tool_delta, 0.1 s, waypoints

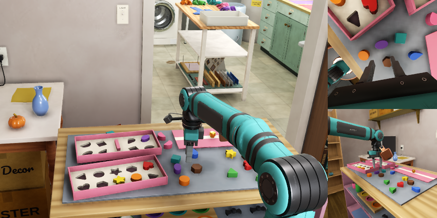R 123 768 1206, -1 100 0, 3 0 100, 43. Base. Camera 852, 2 44 90, 100 -4 0

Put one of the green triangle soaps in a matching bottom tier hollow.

R380503499500499501499 B500500500
